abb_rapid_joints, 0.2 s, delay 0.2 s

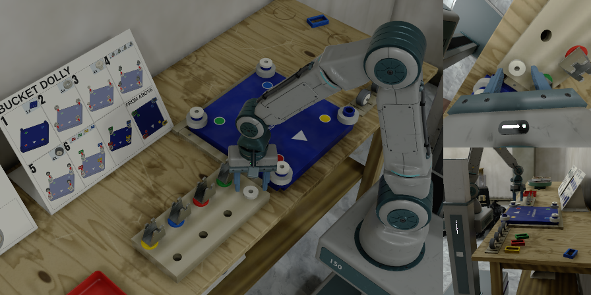R joints 62 9 -5 131 1 40 -114, 197 -321 63, 0 1 -100, 72 -69 -1, 56. Torso joints 453. Base. Camera 955 283 1200, -51 -47 -72, -69 73 1
MoveAbsJ [62.0,9.3,-5.1,131.0,1.2,40.2,-114.0], vmax, fine, tool0;
g_MoveTo 55.6;
Set_torso [452.6];
Set_base [0.0,0.0,0.0];

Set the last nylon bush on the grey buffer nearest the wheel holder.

MoveAbsJ [62.0,10.6,-5.1,131.7,1.4,38.1,-114.4], vmax, fine, tool0;
Set_base [-0.1,0.0,0.0];
